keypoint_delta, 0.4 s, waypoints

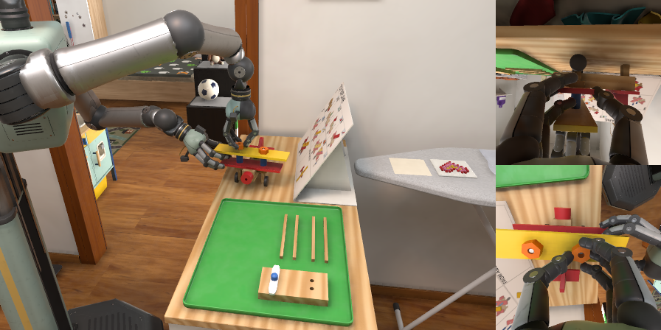R -29 511 1115, -2 100 -1, -99 -2 16, 22, tips 0 -16 144, 23 10 144, 0 24 147, -23 9 144. L -87 581 1132, 82 51 -26, 30 0 96, 48, tips 0 30 145, 23 -10 143, 0 -36 147, -23 -9 143. Base. Camera 659, -1 47 88, 100 1 0

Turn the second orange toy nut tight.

R499499501471500482527501515t500509497i500502500m500487497r500502501 L501499500496500487505501516t500481494i500499500m500529492r500499500 B500500500
